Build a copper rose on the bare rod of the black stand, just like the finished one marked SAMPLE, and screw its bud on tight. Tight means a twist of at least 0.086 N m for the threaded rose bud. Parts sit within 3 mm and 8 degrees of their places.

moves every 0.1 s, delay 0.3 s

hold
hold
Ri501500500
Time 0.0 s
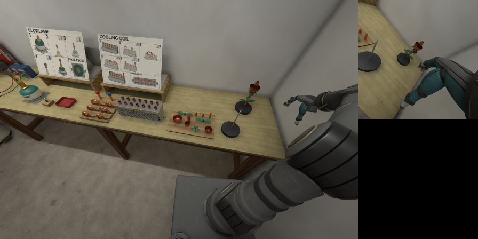C552 R620606341500600500508500600081t513490603i520589604m505590605e558548269

Rm501500500
Ri502500500m502500500
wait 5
B500500494
B500500479
B500500464
B500500458
B500500465
B500500482
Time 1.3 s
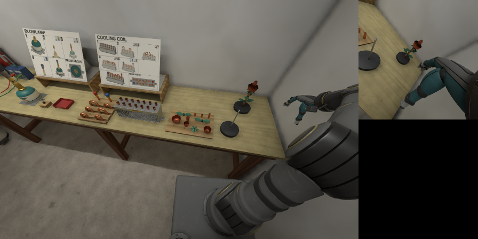C552 R621606340500600500509500600081t513490603i520589604m505590605e558548269

hold
hold
R488502507500499500500t500502501i500495501m500498500
R474503514500497500500t500507501i500490501m500492500
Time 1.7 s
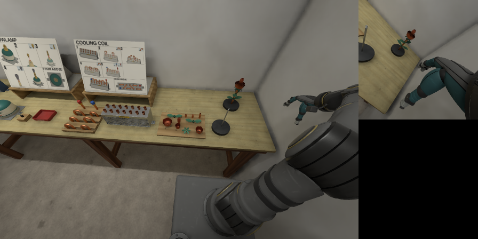C551 R619603341500600500508500600081t513490603i520589604m505590605e557545270

R458505522500496500500t500512501i500486501m500488500
R449507527500495500500t500511501i500488500m500488500
R444508530500494500500t500509500i500489500m500488500
R442508531500494500500t500505499i500490500m500488500
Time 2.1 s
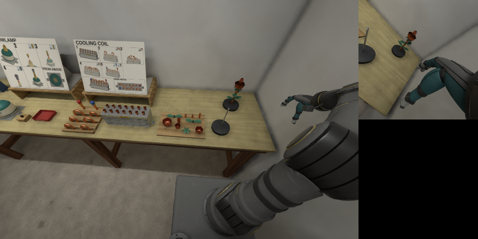C551 R617603342500600500507500600081t513490604i520585605m505588605e555545269

R442508530500494500500t500504498i500489500m500488500
R443508530500494500500t500508500i500488500m500488500
R443508530500494500500t500511500i500494500m500489500
R442508531500494501500t500511500i500495500m500495500
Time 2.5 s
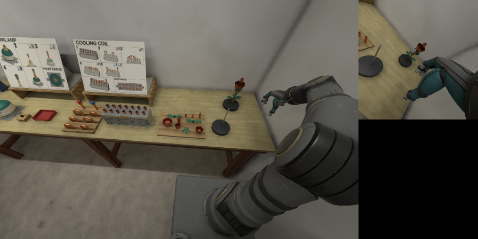C551 R596606353500600500500500600052t513504605i520568606m505571605e550543268

R442508531500494501500t500511500m500496500
R442508531500494501500t500502499i500496499m500497499
R443508530500494500500t501511498i499493498m500492498
R443508530501494500500t500504500i500500499m500499500
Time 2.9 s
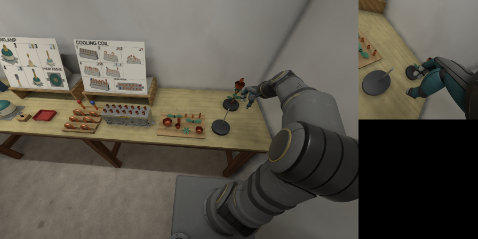C551 R579609362501600500494500600033t513513605i520558606m505558605e548543270

R443507530501494500500t500508498i500498499m500498499
R444507529501494500500t499499501i501503501m500503501
R449507526500495500500
R459506522500496500500
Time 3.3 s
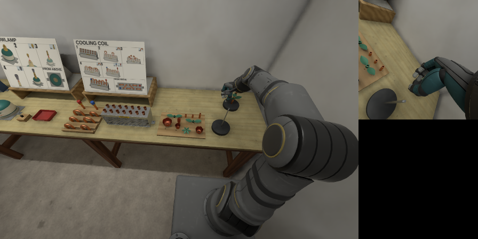C551 R556612374500600499485501599016t513524604i519552604m505552604e548544275

R475503514t500499500
R489501506
hold
hold
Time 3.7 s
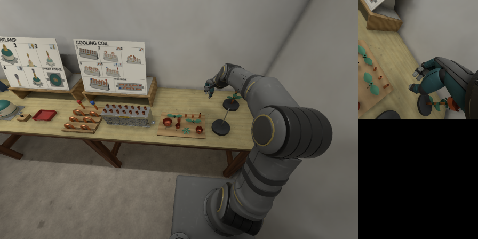C551 R537615384500600499479501598019t512523605i520555605m505555605e547547283

hold
hold
hold
hold
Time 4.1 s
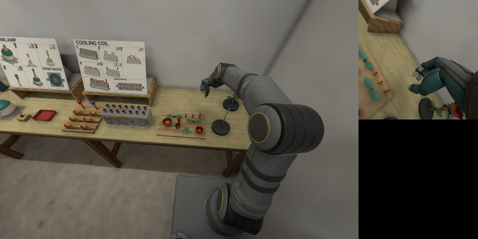C551 R534615385500600500478500598020t512523604i520555605m505555605e547548285

R502499501
hold
hold
R501500500
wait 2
R501501500
R501506500e502506500
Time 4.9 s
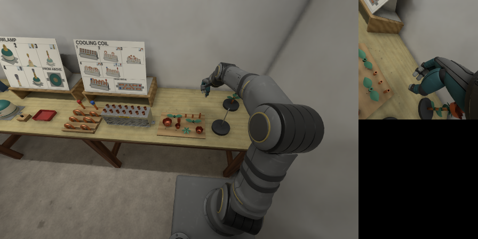C551 R535615385500600500478500598020t512523604i520555605m505555605e547548285

R500514500e502514500
R500522500e501522500
R500528500e500525500
R501530500e500526501
R501528500e501526501
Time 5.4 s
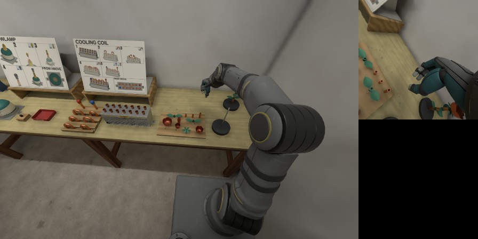C552 R538619381500600500479500598020t512523604i520555605m505555605e550552281

R501527501e501526500
R501526501e500526500
R500525500e500526500
R500526500e500526500
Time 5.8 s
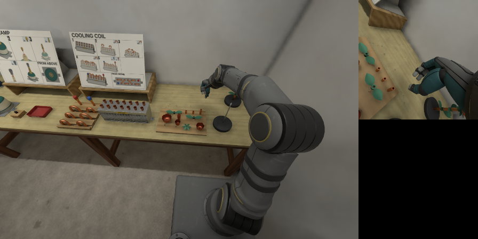C553 R532618381500600500479500598020t512523604i520555605m505555605e545551281

R500525500e500526499
R501526500e500526500
R501525500e500526500
R501525500e500525500
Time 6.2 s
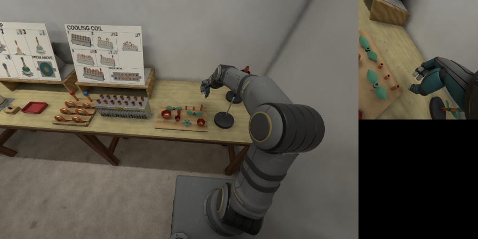C552 R534620385500600500478500598020t512523604i520555605m505555605e548552286

R501522500e500524499
R500516500e499522498
Re499514498
hold
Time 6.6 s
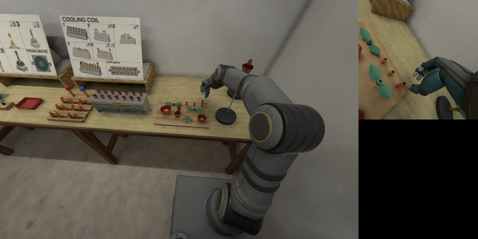C552 R534620386500600500478500598020t512523604i520555605m505555605e547551286

hold
hold
hold
R499509499
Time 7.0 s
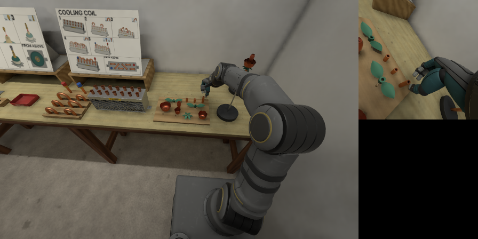C553 R532616386500600500478500598020t512523604i520555605m505555605e545549285

R497518497501500501500
R497523497
R498520498
R500513500
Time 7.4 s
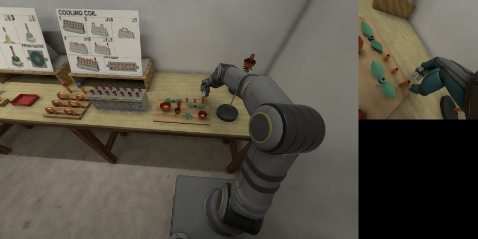C552 R532618386500600500478500598020t512523604i520555605m505555605e545549285

hold
hold
Rt500503500i500498500m500497500
Rt500505500i500495500m500495500
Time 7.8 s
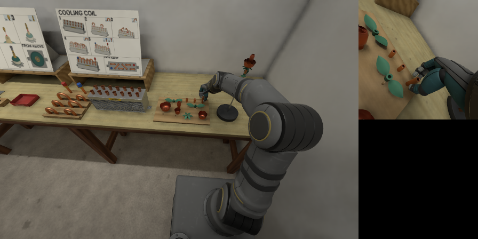C552 R531624385500600501478499598020t512523604i520555605m505555605e545550286

Rm500495500
Rt500504500i500495500m500495500
Rt500504500i500495500m500495500
R500500500t500504500i500495500m500495500
Rt500499500i499494500
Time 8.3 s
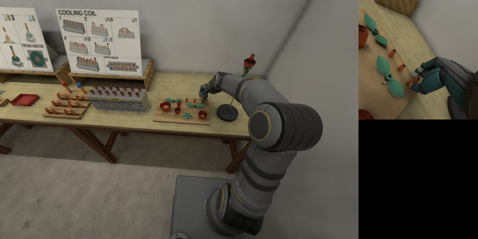C552 R531624385500600501478499598013t513526604i520552605m505552605e545550287

Rt500504499i499498499m500499499
Rt501508497i499498498m500498498
Rt501509497
Rt501509498i499497499m500496499
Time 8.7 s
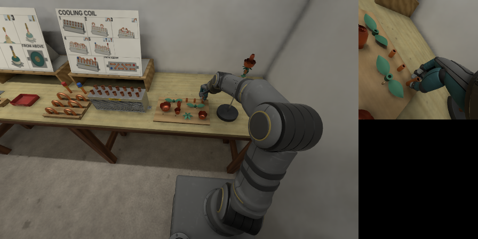C552 R531624385500600501478499598006t513528605i521547606m505547606e545550287

Rt501507499i499495499
hold
hold
hold
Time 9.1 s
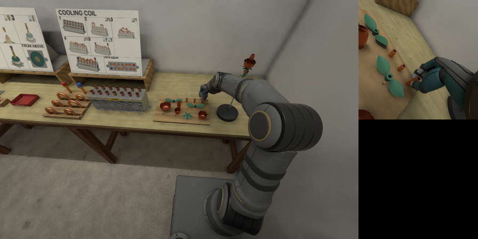C552 R531624385500600501478499598005t513530604i520548605m505547605e545550287

R501492500
R501483500
R501468500
R503457499
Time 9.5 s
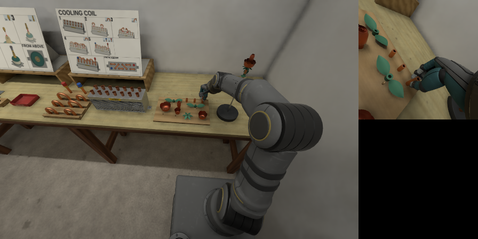C552 R531624385500600501478499598004t513530605i521547606m505546606e545550287

R510448495
R518446490499500500500
R527447485
R533450481
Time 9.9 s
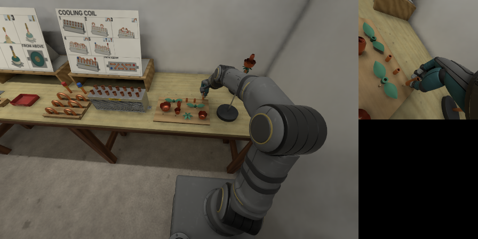C553 R531617385500600501478499598004t513530605i521547606m505546606e544548284

R536452479
R537454478
R538458477
R540464477
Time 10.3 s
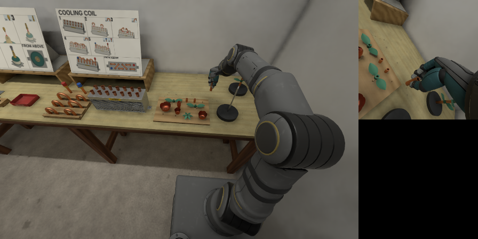C552 R539596380500600500479500598004t513530605i521547606m505546606e544546277

R539474477499499499500
R536484480
R524493486
Rt500508497
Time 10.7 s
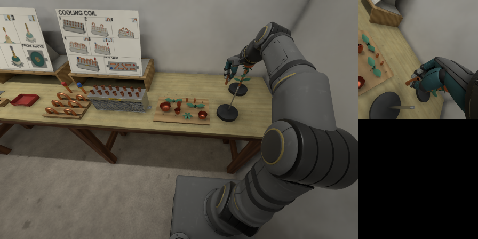C552 R551583373500600500478500598004t513530605i521547606m505546606e544545272

hold
hold
hold
hold
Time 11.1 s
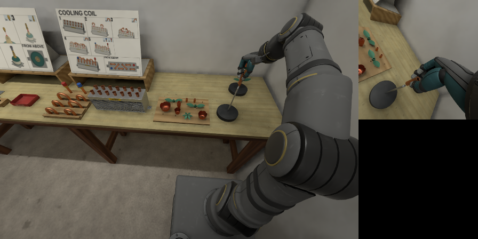C552 R561577367500600500478500597004t513530605i521547606m505546606e544544270

hold
hold
R500500501
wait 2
R501505500
R501509500500500501500
R502509500
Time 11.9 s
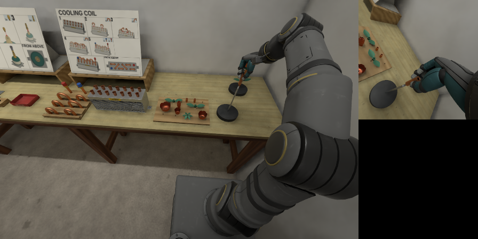C552 R562577367500600500478501597004t513530604i521547606m505546606e544544270

R501506500
hold
R500502500
R500503500
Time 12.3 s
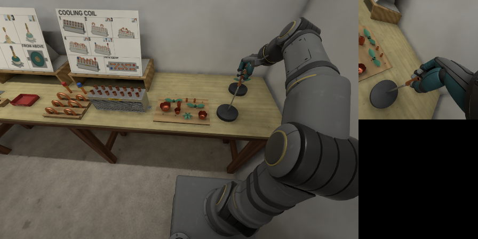C552 R562579367500600500478500597004t513530604i521547606m505546606e544544270

R500503500
hold
R501501501
hold
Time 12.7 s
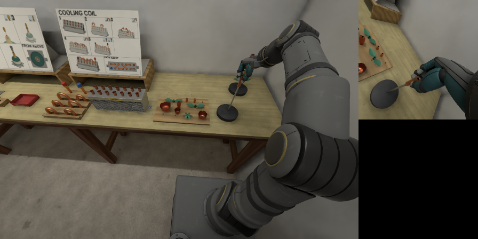C552 R562581366500600500478500597004t513530604i521547606m505546606e544544269

hold
R500500500
R500501500
R501508500499500505500
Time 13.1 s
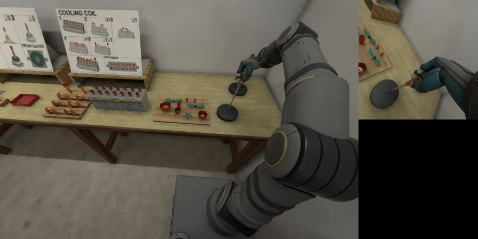C552 R562581366500600500478500597004t513530604i521547606m505546606e544544269

R502516501498500509500
R503525501497500514500
R503530501497500517500
R503532501496500519500
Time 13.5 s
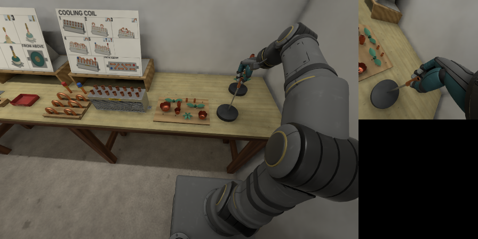C552 R562582366499600500478500597004t513530604i521547606m505546606e544544269

R503534501496500518500t500505499i499497499m500498499
R502535501496500515500
R502537500497500512500
R501539500498500508500t501507498
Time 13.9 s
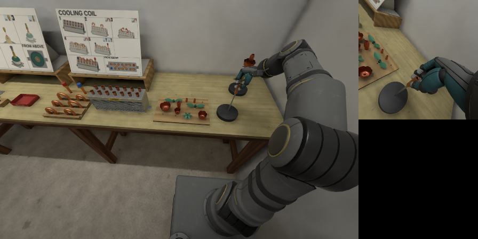C552 R562590367482598496478500597004t512530604i521547606m505546606e547545273

R500541500
R500541500
R500539500t503507498
R500532500t503508498m500496499
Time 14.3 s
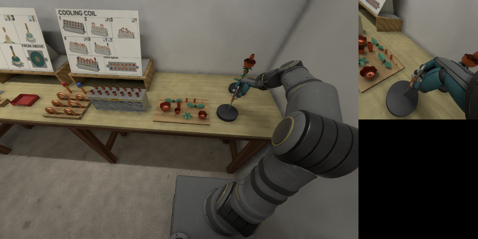C552 R562604366464593492478500597005t511529605i520547606m505546606e552547278

R499522500i499495498m500496498
R499512500
hold
Ri499496499
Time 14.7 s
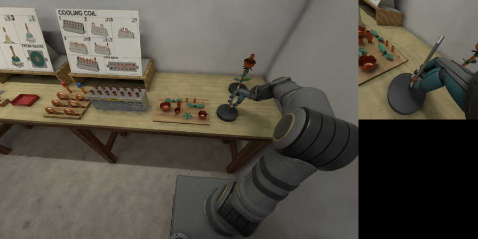C552 R563618366463593492478500597005t512529605i520548606m506547606e554549280

hold
hold
Rt501504499i499498499m500498499
Rt500499500i500500499m500499500
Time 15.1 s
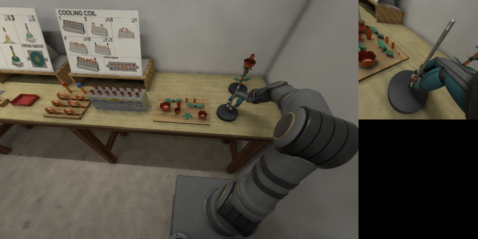C552 R562621366463593492478500597005t512529605i521547606m506547605e555549281

Ri500501500m500501500
Rt500498500i500502500m500502500
Rt500498500i500503500m500503500
Rt500497500i500503500m500503500
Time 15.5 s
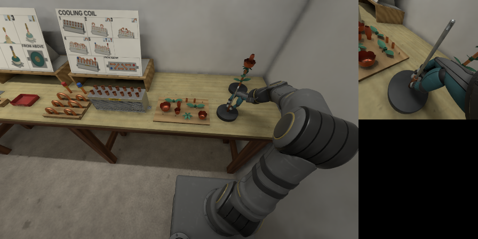C552 R562621366463593492478500597006t512528605i521548606m506547605e555549281

Rt501494500i500508500m500508500
Rt501496500
hold
Ri499501500
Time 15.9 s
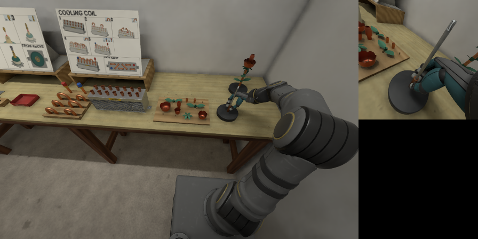C552 R562621366463593492478500597011t511526605i521550605m506549606e555549281

hold
hold
hold
hold
R501487500
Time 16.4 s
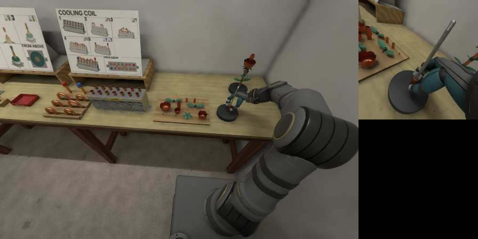C552 R562621366463593492478500597022t512522605i520556606m506557606e555549281

R501473500
R500457500
R500449500
R500444501
R500443501
R500442500
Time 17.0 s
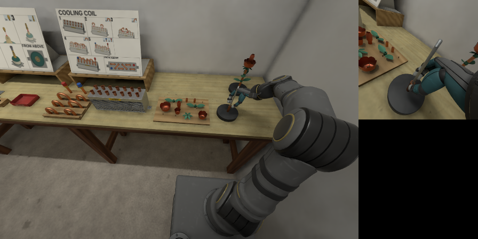C552 R562613366463593492478500597022t512522605i520556606m506557606e553548279

R497445501500501500500t500502500i500499500m500499500
R483457505501502497500
R465473510501504495500
R451494513501505493500
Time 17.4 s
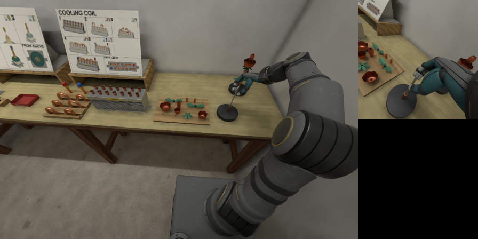C552 R562593367464593492478500597022t512522605i520556606m506557606e551547277

R446510515502506492500
R445522515502506492500
R445527515502506492500
R446530515501506492500
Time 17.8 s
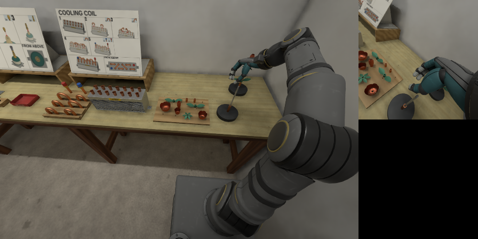C552 R553582369468595494482500598019t512524605i520555606m506556606e547546274

R447530515501506492500
R447531515501506492500
R447531515501506492500
R447531515501506492500
